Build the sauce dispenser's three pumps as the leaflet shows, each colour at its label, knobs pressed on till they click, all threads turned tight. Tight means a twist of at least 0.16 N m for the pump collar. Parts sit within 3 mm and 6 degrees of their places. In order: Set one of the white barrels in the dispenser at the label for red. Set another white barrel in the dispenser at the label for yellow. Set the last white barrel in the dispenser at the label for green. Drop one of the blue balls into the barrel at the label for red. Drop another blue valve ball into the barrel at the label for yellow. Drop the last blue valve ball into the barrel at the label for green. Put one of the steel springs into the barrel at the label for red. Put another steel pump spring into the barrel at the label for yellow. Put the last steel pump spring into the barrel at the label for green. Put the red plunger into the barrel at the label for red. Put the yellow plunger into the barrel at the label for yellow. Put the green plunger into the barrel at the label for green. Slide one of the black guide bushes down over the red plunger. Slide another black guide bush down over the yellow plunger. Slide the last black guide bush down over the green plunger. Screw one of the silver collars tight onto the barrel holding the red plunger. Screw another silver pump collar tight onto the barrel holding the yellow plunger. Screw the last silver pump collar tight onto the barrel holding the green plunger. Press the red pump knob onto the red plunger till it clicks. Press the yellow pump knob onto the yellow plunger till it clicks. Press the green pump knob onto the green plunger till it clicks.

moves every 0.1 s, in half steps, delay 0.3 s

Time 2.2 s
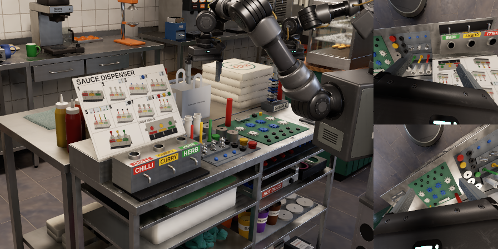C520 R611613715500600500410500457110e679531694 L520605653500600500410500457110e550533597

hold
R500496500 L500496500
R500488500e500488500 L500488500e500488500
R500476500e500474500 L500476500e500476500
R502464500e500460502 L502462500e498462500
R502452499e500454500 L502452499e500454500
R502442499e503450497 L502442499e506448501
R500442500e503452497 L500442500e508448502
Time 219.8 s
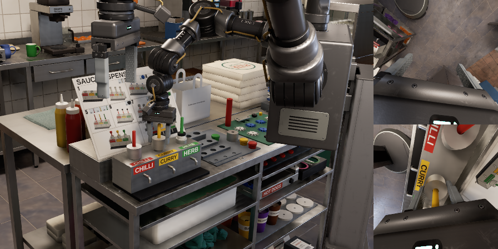C520 R481654624500600500403500524051e518548658 L471559459500600500470500404110e533487443

R500500500500604500500
R500500500500618500500
R500500500500622500500
R500500500500624500500
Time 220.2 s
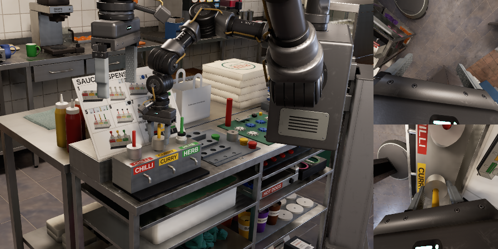C520 R481654624500600500413500549051e518550659 L471559459500600500470500404110e533487443

R500500500500624500500
R500500502500622500500
R500500502500624500500
R500500502500622500500e501508502
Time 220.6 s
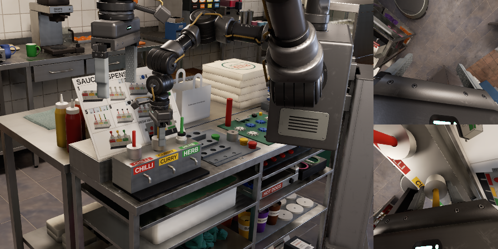C520 R481654624500600500476500597051e519556662 L471559459500600500470500404110e533487443

R500500502500622500500e500500498
R500500502500620500500e500500498
R500500502500622500500e500500500
R500500502500624500500e500500500
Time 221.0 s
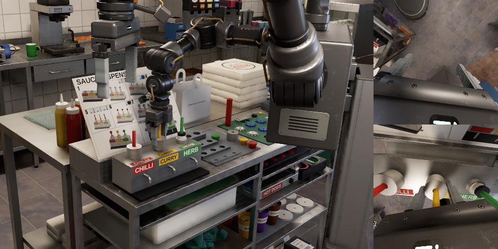C520 R481654623500600500555500583051e520560664 L471559459500600500470500404110e533487443

R500500502500624500500e499492498
R500500502500622500500
R500500502500622500500e500498500
R501500502500622500500e501500502
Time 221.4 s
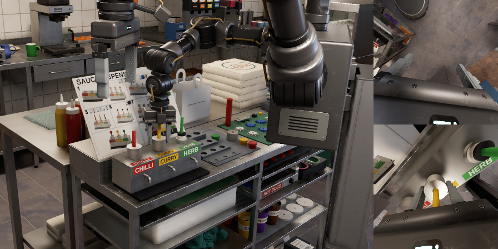C520 R481654623500600500599500516051e519560664 L471559459500600500470500404110e533488444

R501500502500624500500e500496500 Le503502505
R502500500500622500500e500500502
R502500500500622500500
R502500500500602500500
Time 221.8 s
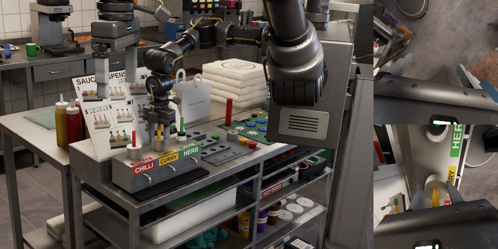C520 R481654623500600500579500438051e519560663 L471559459500600500470500404110e533487443

R502500500500572500500
R502500500500540500500
hold
hold
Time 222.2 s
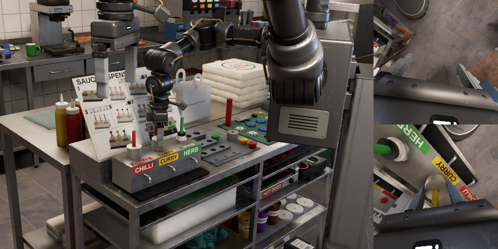C520 R481654624500600500512500401051e520562664 L471559459500600500471500404110e533487443

R502500500500500500511
hold
hold
hold
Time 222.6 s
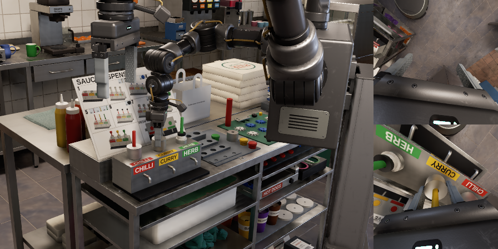C520 R481654624500600500494500400051e520563664 L471559459500600500471500404110e533487443

hold
R500500500500480500500e497486497
R500500500500452500500
R500498500500420500500
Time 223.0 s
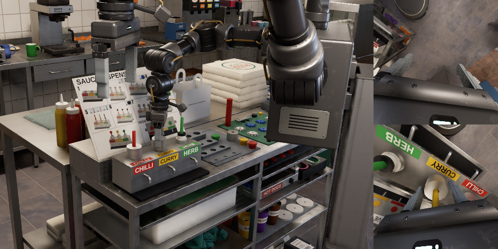C520 R482654624500600500494500400062e520563664 L471559459500600500470500404110e533487443

R500498500500396500500
R500500500500382500500
R500500500500378500500e495470488
R500498500500376500500
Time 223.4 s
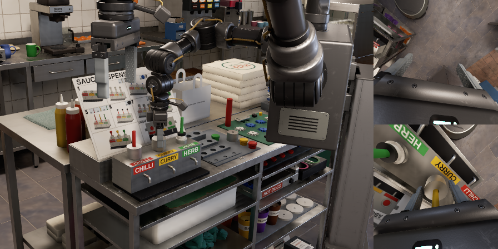C520 R482654624500600500522500402062e520561664 L471559459500600500470500404110e533487443

R500498500500378500500
R500500500500378500500
R500500500500378500500e496472484
R500500502500378500500
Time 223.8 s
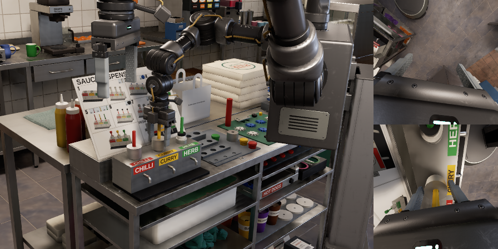C520 R481654624500600500586500448062e519556662 L471559459500600500471500404110e533487443

R500498500500378500500
R500498500500376500500
R500500500500378500500e499490496
R502500500500378500500e500498500
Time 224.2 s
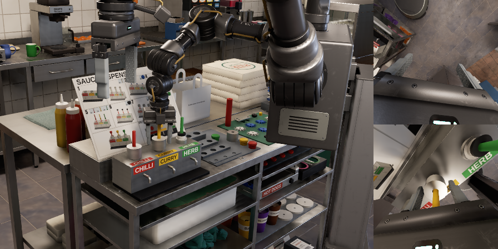C520 R481655624500600500596500527062e518551659 L471559459500600500470500404110e533487444

R500500500500378500500e501498502
R500500500500378500500e502504507
R500500500500378500500
R500500500500380500500e502502507
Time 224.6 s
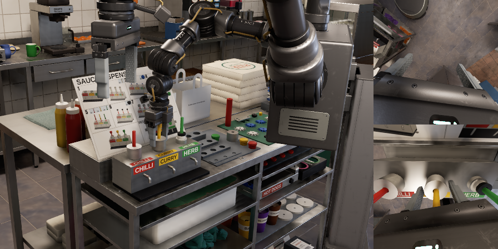C520 R481654624500600500545500590062e518548658 L471559459500600500471500404110e533487444

R500500500500378500500
R500500500500378500500e501500502
R500500500500376500500e501498502
R502500500500378500500e502506507
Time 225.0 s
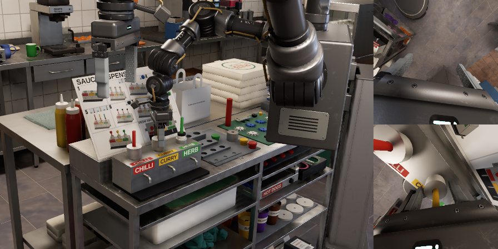C520 R481654624500600500465500594062e518548658 L471559459500600500470500404110e533487444

R502500500500378500500
R500500500500398500500e502504507
R500498500500428500485
R500500502500462500500
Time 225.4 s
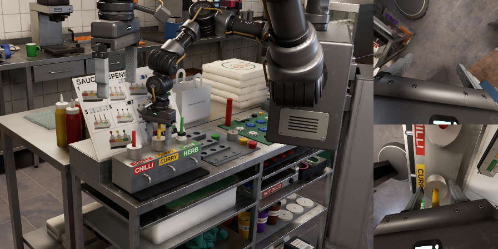C520 R481654624500600500407500538062e518548658 L471559459500600500470500404110e533487444

hold
hold
hold
R500500500500520500500
